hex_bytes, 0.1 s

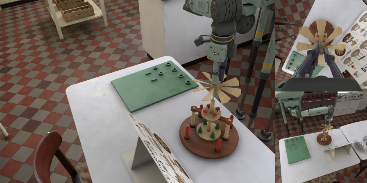R 224 530 678, 0 100 0, -55 0 -84, 16. Base. Camera 846, -6 64 77, 100 9 0

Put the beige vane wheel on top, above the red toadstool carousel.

8057FD84A800800800EF2800800800
